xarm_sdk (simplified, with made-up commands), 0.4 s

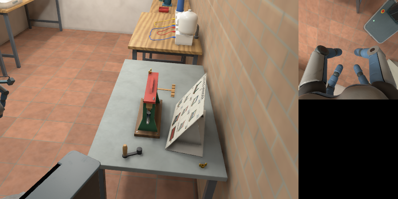R 406 -230 1090, 13 -11 -99, 7 99 -10, 56, tips 0 -38 157, 37 0 157, 0 37 157, -37 0 157. Base. Camera -461 213 1693, 35 -76 -55, -89 -45 5
arm.set_servo_cartesian([405.9, -229.5, 1089.8, -173.9, 7.8, 176.6])
arm.set_gripper_position(296)
arm.move_thumb(0.0, -37.6, 157.0)
arm.move_index(37.3, 0.0, 157.4)
arm.move_middle(0.0, 37.2, 157.3)
arm.move_ring(-36.9, 0.0, 157.2)
base.move(0.0, 0.0, 0.0)

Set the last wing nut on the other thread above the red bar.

arm.set_servo_cartesian([405.6, -229.5, 1089.9, -173.9, 7.8, 176.6])
arm.set_gripper_position(297)
arm.move_thumb(0.0, -38.1, 157.0)
arm.move_index(37.0, 0.0, 157.1)
arm.move_middle(0.0, 37.2, 157.2)
arm.move_ring(-37.8, 0.0, 157.1)
base.move(3.8, -0.1, -2.5)
